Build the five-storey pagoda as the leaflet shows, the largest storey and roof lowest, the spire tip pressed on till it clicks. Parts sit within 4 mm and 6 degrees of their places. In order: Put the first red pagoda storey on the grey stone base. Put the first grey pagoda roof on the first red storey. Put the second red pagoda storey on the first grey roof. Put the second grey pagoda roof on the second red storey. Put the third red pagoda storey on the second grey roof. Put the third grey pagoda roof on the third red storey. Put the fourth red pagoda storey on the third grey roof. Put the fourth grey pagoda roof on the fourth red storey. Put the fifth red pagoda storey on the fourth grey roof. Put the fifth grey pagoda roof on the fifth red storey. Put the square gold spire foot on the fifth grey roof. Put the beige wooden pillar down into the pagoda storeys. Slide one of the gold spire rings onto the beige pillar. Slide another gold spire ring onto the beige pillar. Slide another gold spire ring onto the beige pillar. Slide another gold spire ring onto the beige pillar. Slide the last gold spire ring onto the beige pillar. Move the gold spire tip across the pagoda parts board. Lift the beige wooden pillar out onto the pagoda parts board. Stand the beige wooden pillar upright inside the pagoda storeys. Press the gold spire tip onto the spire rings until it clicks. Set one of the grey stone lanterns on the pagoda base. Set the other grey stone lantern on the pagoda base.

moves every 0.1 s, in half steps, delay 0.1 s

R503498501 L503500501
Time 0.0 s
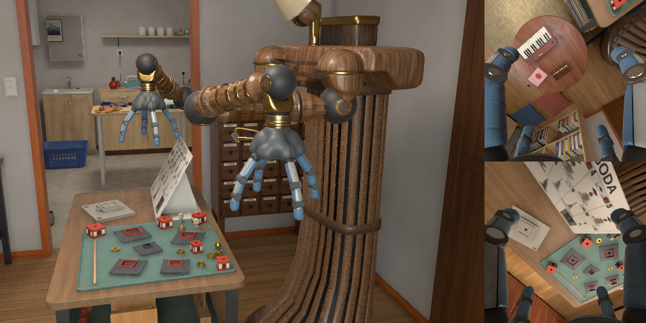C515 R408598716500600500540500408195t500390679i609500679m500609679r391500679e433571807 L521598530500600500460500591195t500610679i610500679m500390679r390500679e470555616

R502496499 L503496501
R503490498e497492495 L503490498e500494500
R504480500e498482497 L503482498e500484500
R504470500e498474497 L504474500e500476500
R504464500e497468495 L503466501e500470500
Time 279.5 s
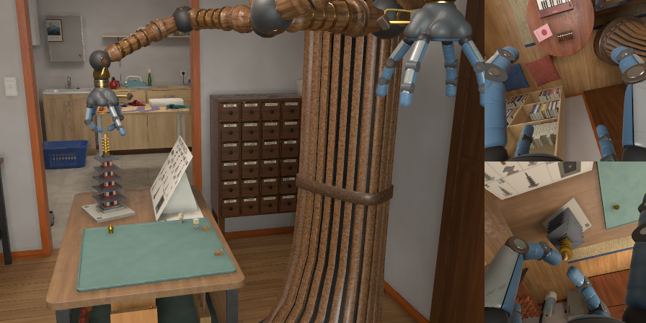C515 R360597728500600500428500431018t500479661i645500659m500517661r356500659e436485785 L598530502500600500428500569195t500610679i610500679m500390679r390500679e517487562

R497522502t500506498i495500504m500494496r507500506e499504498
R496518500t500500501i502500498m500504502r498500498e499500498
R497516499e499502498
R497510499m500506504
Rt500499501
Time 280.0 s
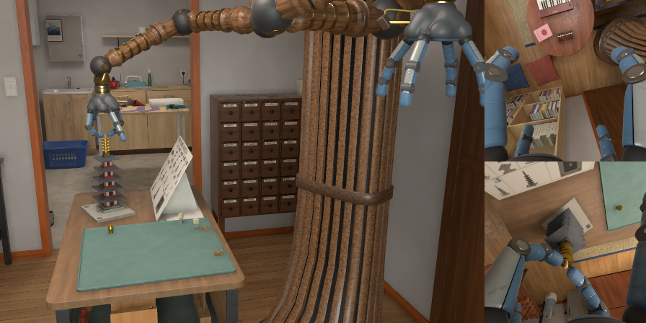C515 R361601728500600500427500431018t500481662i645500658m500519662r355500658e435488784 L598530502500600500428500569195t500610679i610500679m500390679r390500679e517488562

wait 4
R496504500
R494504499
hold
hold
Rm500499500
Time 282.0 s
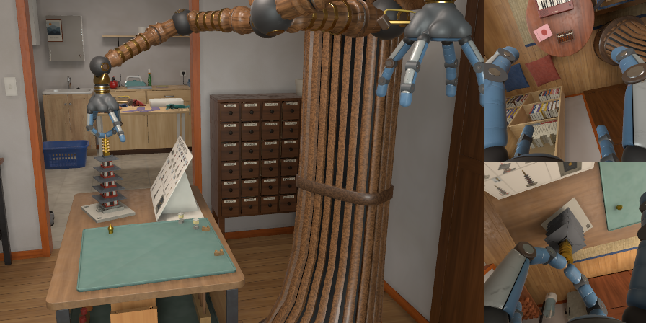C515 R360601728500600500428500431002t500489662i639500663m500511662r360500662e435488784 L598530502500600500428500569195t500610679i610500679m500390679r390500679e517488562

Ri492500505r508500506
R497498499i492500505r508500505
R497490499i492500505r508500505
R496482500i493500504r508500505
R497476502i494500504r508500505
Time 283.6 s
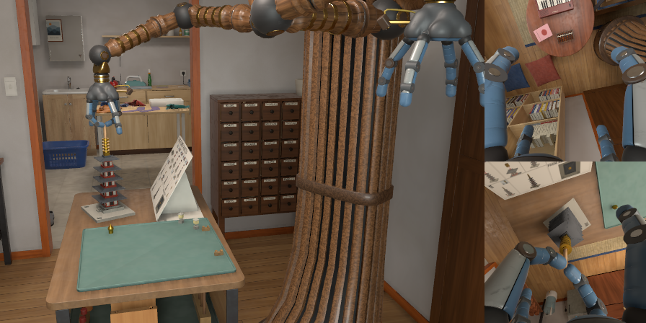C515 R360590728500600500428500431002t500489662i617500677m500511662r384500677e436482785 L598530502500600500428500569195t500610679i610500679m500390679r390500679e517488562

R496464498
R497454499e508468505
R497444502e509456504
R496432500e512452504
R496424500e511456503
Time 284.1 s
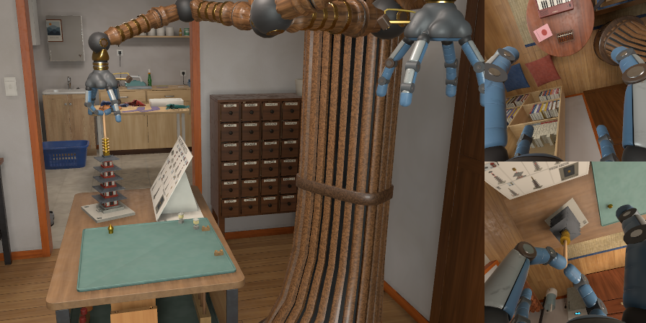C515 R360577728499600500428500431002t500489662i617500677m500511662r384500677e438474786 L598530502500600500428500569195t500610679i610500679m500390679r390500679e517487562

R496420500e513452501
R496418500e514450500
R496416500e513450499
R497416499e512454497
R496416500e514454496
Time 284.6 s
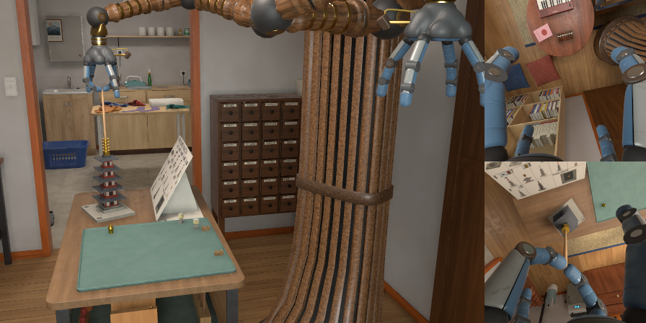C515 R360553728499600500428500431002t500489662i617500677m500511662r384500677e442461787 L598530502500600500428500569195t500610679i610500679m500390679r390500679e517488562

R496418500e513454494
R496420500e512456493
R494422499
R494430499e507488500
R494440499e503502505
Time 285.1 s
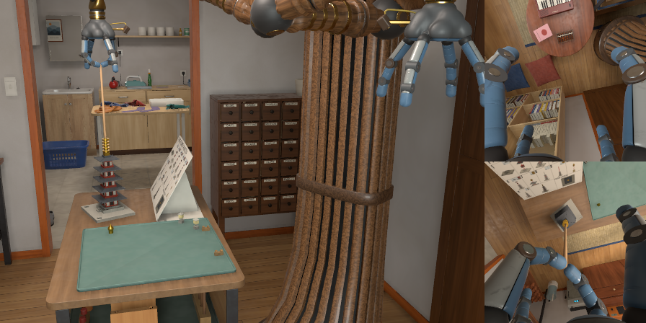C515 R360529728499600500428500431002t500489662i617500677m500511662r384500677e445450786 L598530502500600500428500569195t500610679i610500679m500390679r390500679e517488562

R496452500e500508504
R496462498e498512504
R506478487
R517490475
R526500462
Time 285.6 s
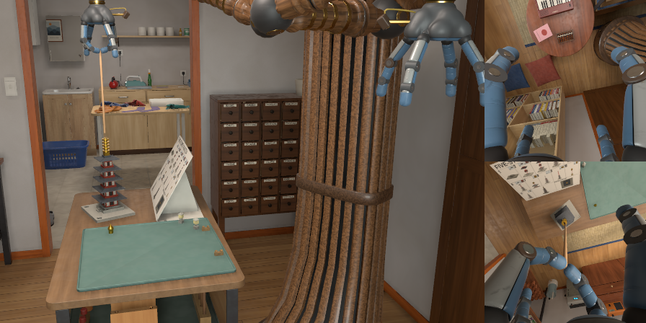C515 R362518726500600500428500431002t500489662i617500677m500511662r384500677e445452787 L598530502500600500428500569195t500610679i610500679m500390679r390500679e517487562

R532502454
R540504447
R545506444e495518503
R547512440
R545518441
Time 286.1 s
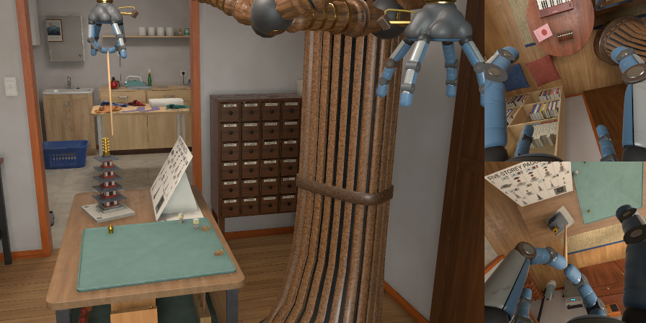C515 R374518712499600500427500431002t500489662i617500677m500511662r384500677e445452787 L598530502500600500428500569195t500610679i610500679m500390679r390500679e517487562

R528512461
hold
hold
hold
R496504500i499500500m501490493
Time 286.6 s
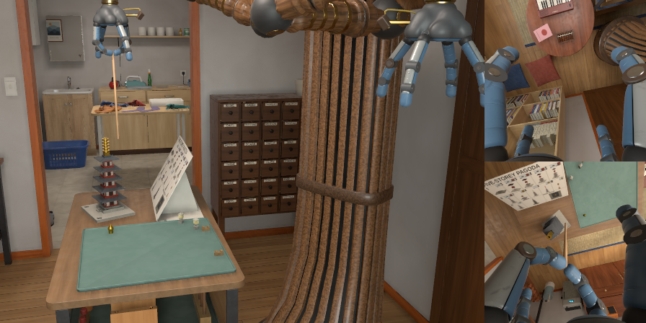C515 R379520705500600500427500431002t500489662i617500677m500511662r384500677e444454786 L598530502500600500428500569195t500610679i610500679m500390679r390500679e517487562

hold
R509512485
R528526459e493500493
R542536443e489498486
R545542441e485502483
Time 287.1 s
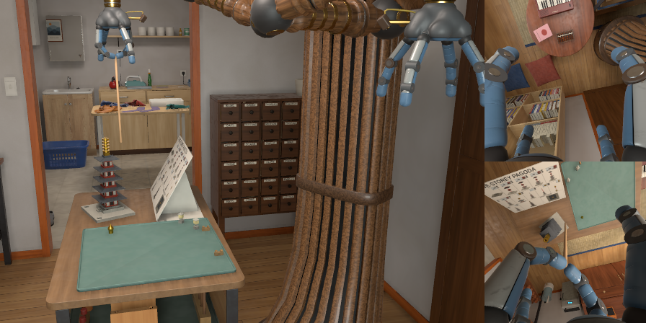C515 R384523699500600500427500431002t500489662i615500677m500511662r384500677e443454785 L598530502500600500428500569195t500610679i610500679m500390679r390500679e517488562

R544546442e480510484
R543550445e478510481
R541554446e475512475
R541554446e473518477
R543554447e472520475
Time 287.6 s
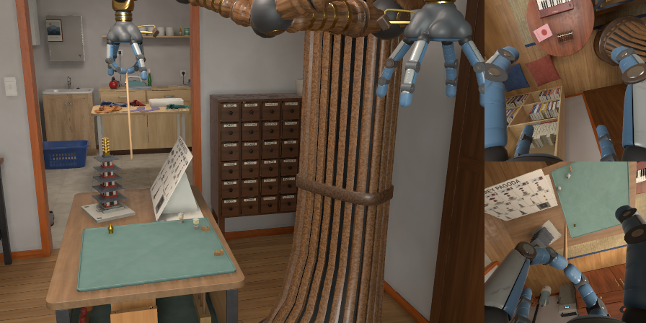C515 R397536683500600501427500431002t500489662i616500677m500511662r384500677e437456779 L598530502500600500428500569195t500610679i610500679m500390679r390500679e517488562

R541556446e471516469
R538558448
R536562452
R534568457
R530572462e470532464
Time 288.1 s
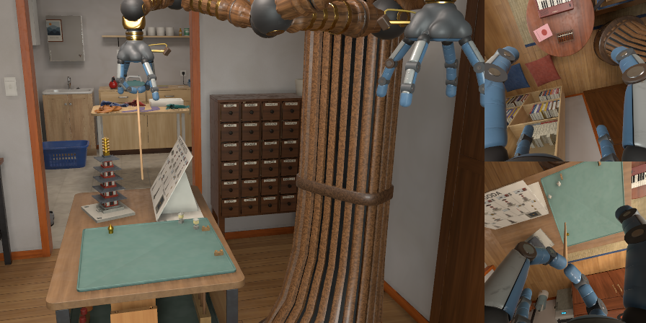C515 R409552669500600501427500431002t500489662i616500677m500511662r384500677e429463771 L598530502500600500428500569195t500610679i610500679m500390679r390500679e517488562

R522576472e475536471
R512582481e479542478
R505584490e483546485
R502582496e486544485
R500580500
